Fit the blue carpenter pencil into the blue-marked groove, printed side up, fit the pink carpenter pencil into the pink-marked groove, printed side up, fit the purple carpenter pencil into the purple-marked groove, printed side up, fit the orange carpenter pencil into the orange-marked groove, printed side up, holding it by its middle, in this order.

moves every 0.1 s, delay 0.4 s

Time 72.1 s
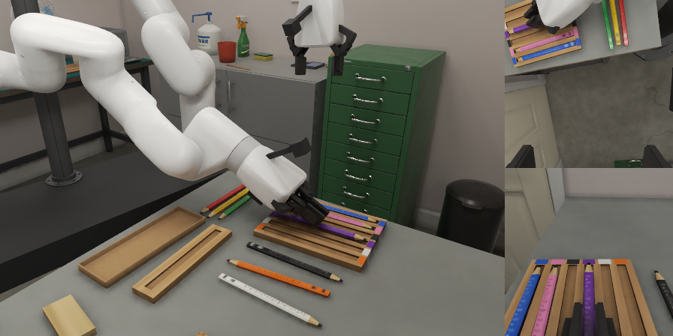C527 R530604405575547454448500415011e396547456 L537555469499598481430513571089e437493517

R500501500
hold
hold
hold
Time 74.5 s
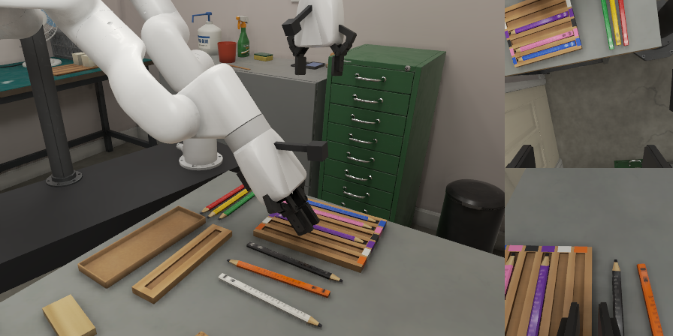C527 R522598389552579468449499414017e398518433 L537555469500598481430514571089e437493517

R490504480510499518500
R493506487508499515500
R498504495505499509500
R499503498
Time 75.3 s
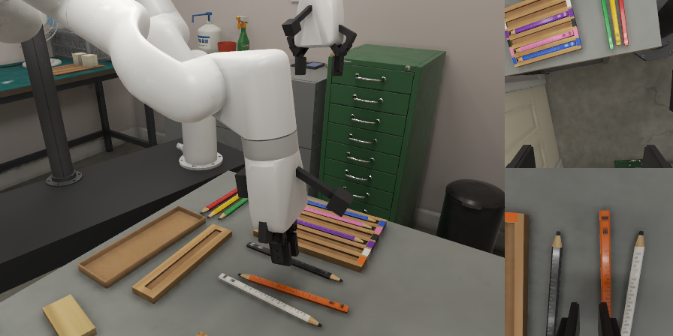C527 R512600373513599493453500412017e406519412 L537555469500598481430514571089e437493517

R506500495
R513500489
R520500484500499500500
R524500480
R525500479500499500500
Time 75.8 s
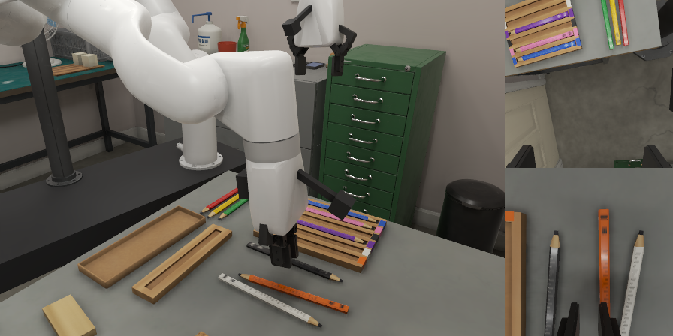C527 R512600372512599493453500412017e406519412 L537555469499598481430514571089e437493517

R523500481500499500500
R519501485
R514501489
R511500492501499500500
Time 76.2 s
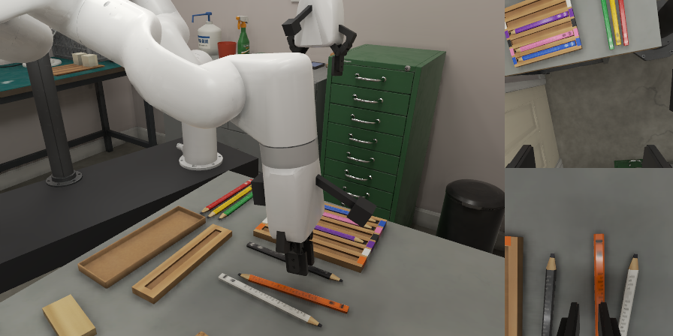C527 R519600367512599493454500411017e411526406 L537555469500598481430514571089e437493517

R507500495
hold
hold
hold
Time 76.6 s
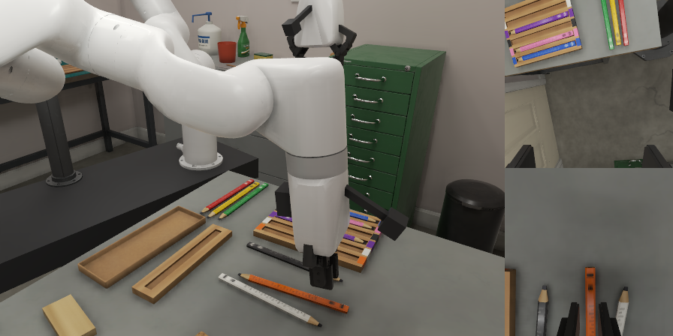C527 R526600361512599493454499411017e416539396 L537555469500598481430514571089e437493517

hold
R496501502
R490503505
R482505510
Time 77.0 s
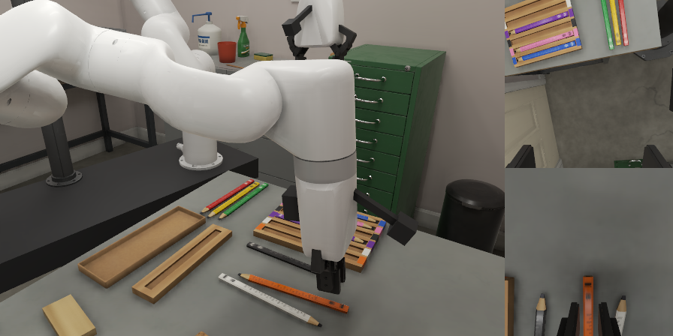C527 R528601359512599494455500411017e417545391 L537555469500598481430514571089e437493517

R476509511
R475510510
R479508509e487475523
R485505507499500500500
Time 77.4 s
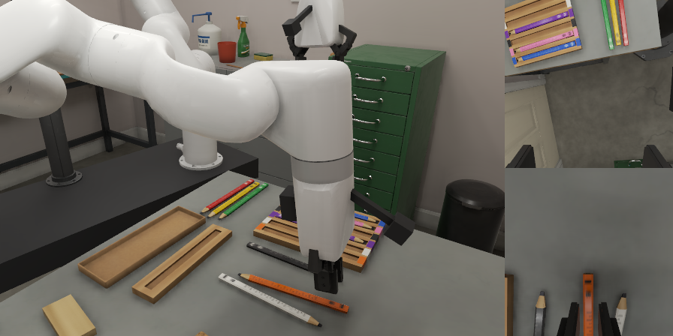C527 R526601360512599494455500411017e417540395 L537555469499598481430513571089e437493517

R489504505
hold
hold
hold
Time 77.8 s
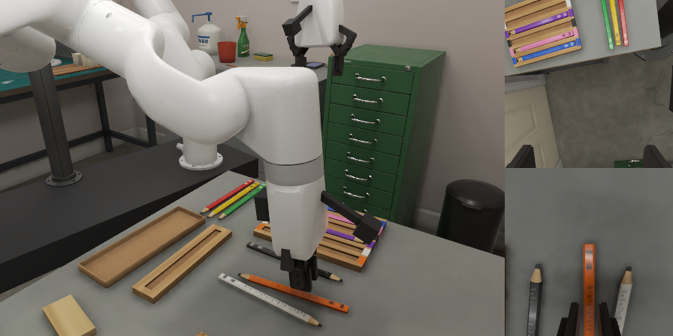C527 R518604364512599494455500411017e411527405 L537555469499598481430513571089e437493517

hold
hold
R500504500
R500507500
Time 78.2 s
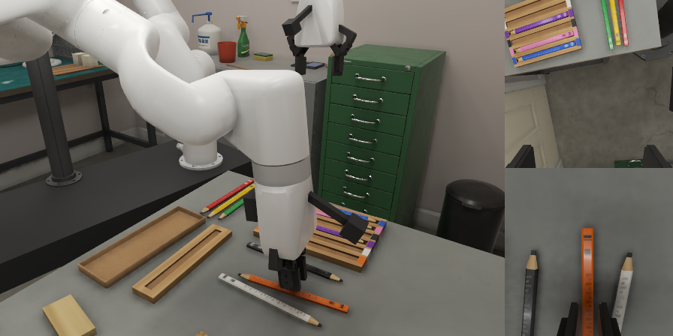C527 R515605365512599494455500411017e410524408 L537555469499598481430513571089e437493517

R500510500
R500509500
R500506500
hold
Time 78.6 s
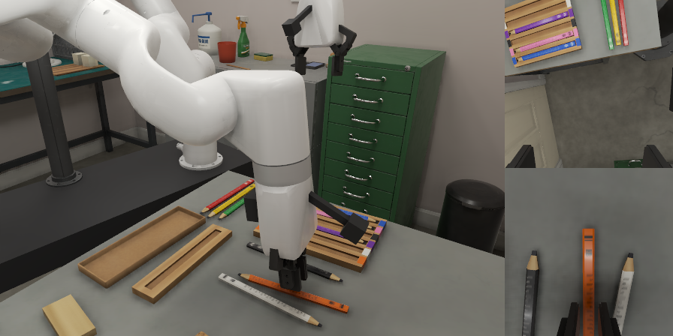C527 R515605366512599493455500411017e410525408 L537555469499598481430513571089e437493517

R500503501
hold
hold
hold
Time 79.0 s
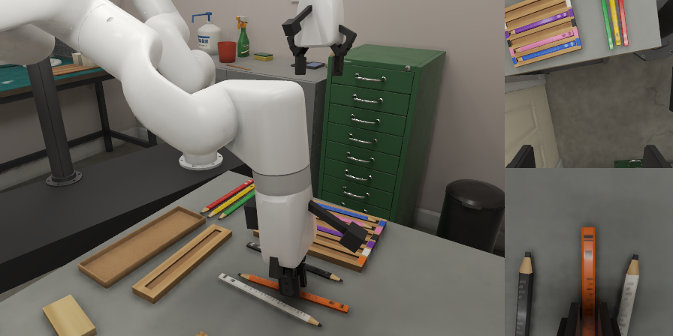C527 R515609365512599493455500411017e411526408 L537555469499598481430514571089e437493517

hold
R500500499500500499493
hold
hold
R500500501500500500496
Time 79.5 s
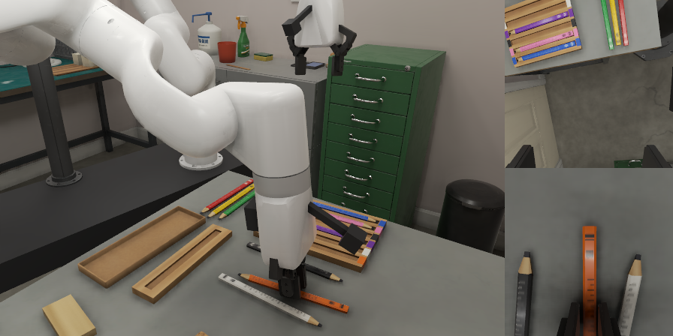C527 R515609366512599493455500411017e411526408 L537555469499598481430513571089e437493517

hold
R500500501500500500496
R500500500
hold
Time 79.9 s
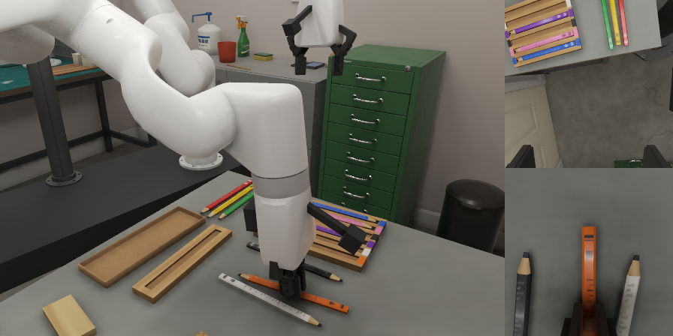C527 R515609365513599493455500411012e411525408 L537555469499598481430513571089e437493517

hold
R500495500
R500490500
R500482500
R501478503
R505480513500501501500
R509483525500502501500
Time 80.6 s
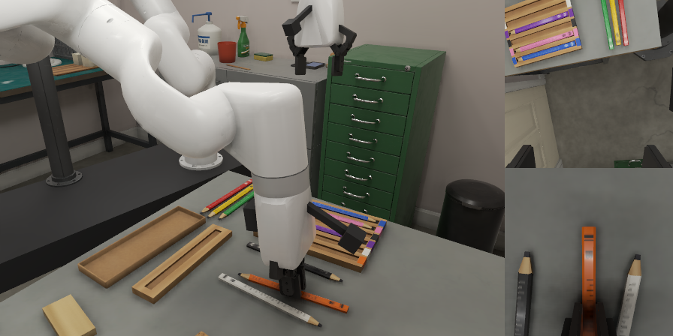C527 R515609366513599494455500411011e410525408 L537555469499598481430513571089e437493517

R513491537500502500500
R514497541500503500500
R514500539
R513501537500502500500
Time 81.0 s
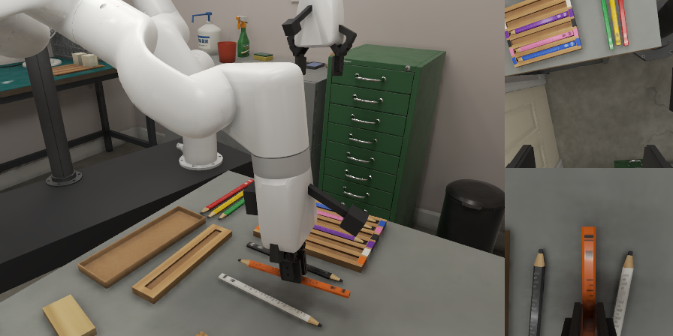C527 R516602367513599494455500411011e409523408 L537555469499598481430513571089e437493517

R511501531500502500500
R509502528500502499500
R506507520500502500500
R504510511500502499500
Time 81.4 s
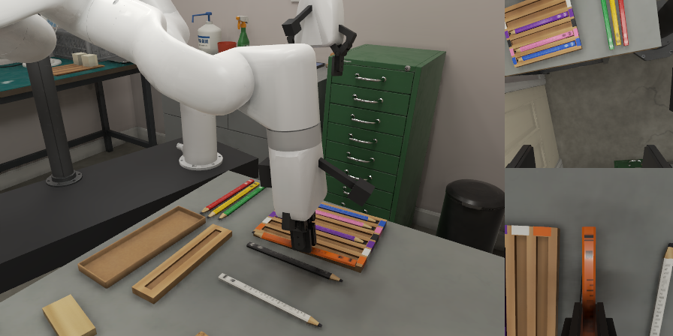C527 R521599381512599493452500412011e411526412 L537555469499598481430513571089e437493517

R502511503500502500500
R501509501
hold
hold
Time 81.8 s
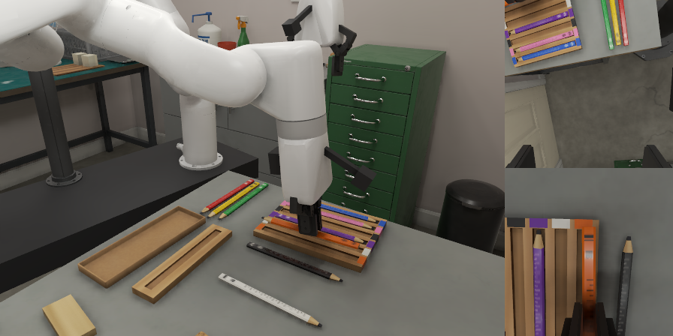C527 R525600392513599493450500414011e412530414 L537555469500598481430514571089e437493517

hold
hold
hold
R500503500
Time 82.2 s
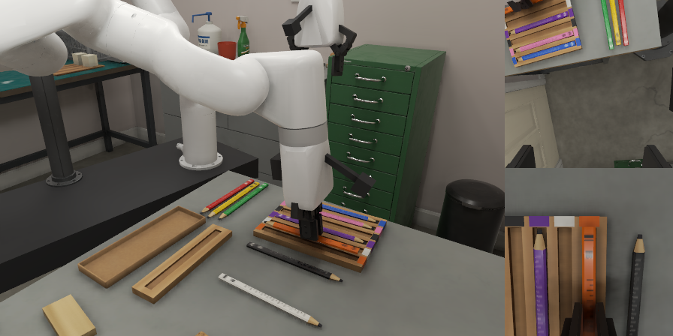C527 R525604393512599492448500414011e413532415 L537555469499598481430513571089e437493517

R499505500
R499507500
R500506500
R500504501
R500504501
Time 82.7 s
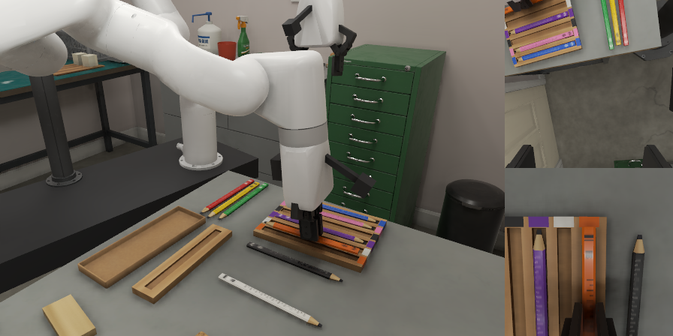C527 R526604393513599492448500415011e413532415 L537555469499598481430513571089e437493517

hold
R500501500
hold
hold
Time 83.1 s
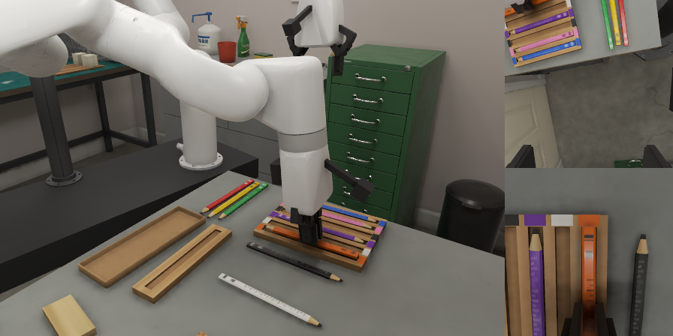C527 R525606393513599492448500414011e413532415 L537555469499598481430513571089e437493517

hold
R500500500500500500510
R500500500500500500506
hold
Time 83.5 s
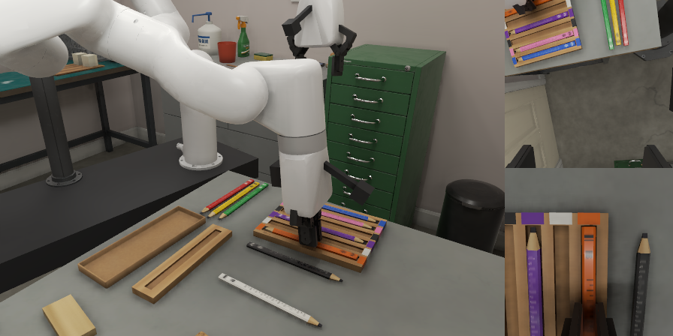C527 R525607393512599492448500415011e413532415 L537555469499598481430513571089e437493517

hold
hold
hold
R500494500
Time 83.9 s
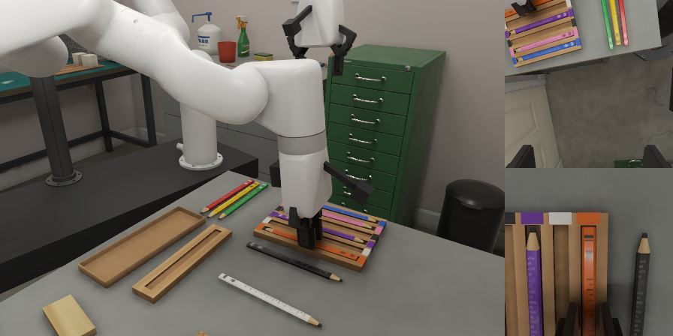C527 R525607393512599492448500415020e413532415 L537555469499598481430513571089e437493517

R500488500
R499478500e498495501
R496472500
R486468501
R475465501
R465466500
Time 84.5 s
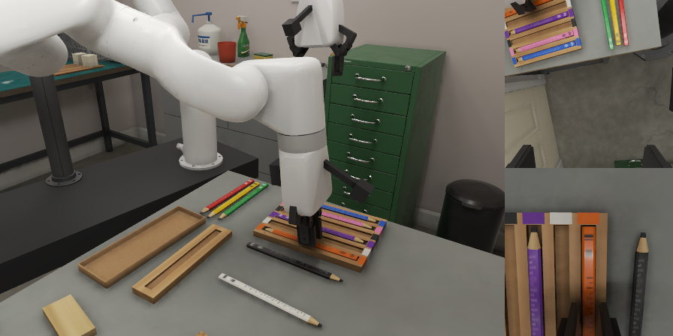C527 R525605393513599492448500414017e413532415 L537555469499598481430513571089e437493517

R461468501
R462472501
R468476500
R477484500
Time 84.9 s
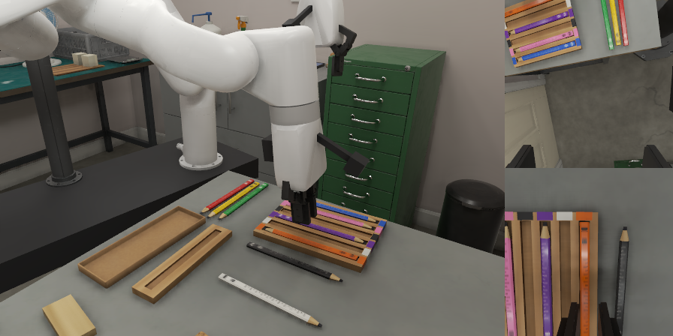C527 R521593393513599492448500415017e408523417 L537555469499598481430513571089e437493517

R484489501
R492494501
hold
R499500500
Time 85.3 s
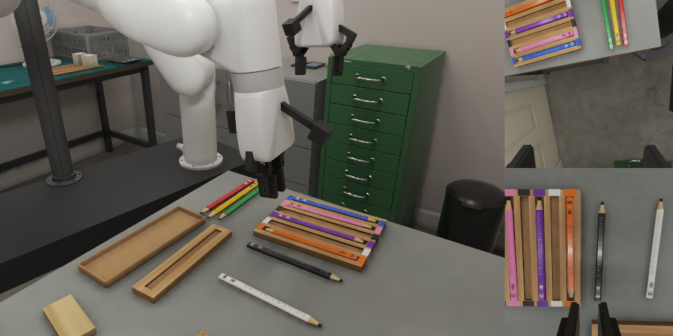C527 R507582394513599493448501414017e395509420 L537555469499598481430513571089e437493517

hold
hold
hold
hold
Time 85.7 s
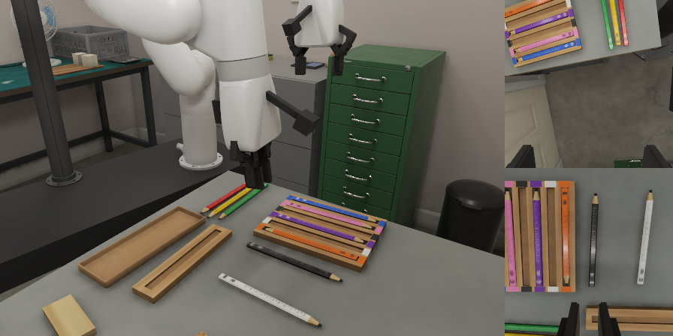C527 R503579394513599493448500415017e391505420 L537555469499598481430513571089e437493517

hold
hold
hold
hold
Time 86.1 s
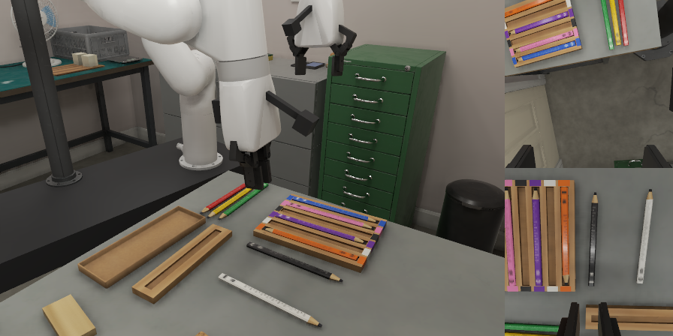C527 R503579394513599492448500415017e391505420 L537555469499598481430513571089e437493517

hold
hold
hold
hold
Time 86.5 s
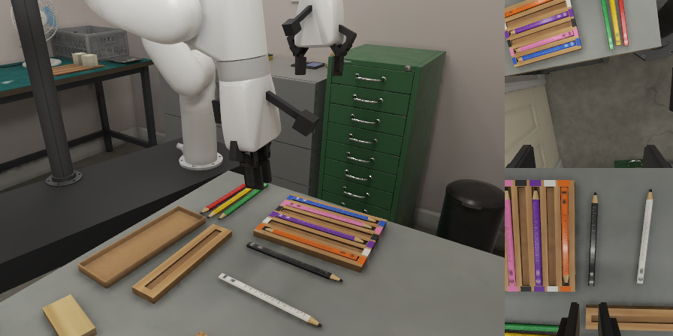C527 R503579394512599492448500415017e391505420 L537555469499598481430513571089e437493517

done
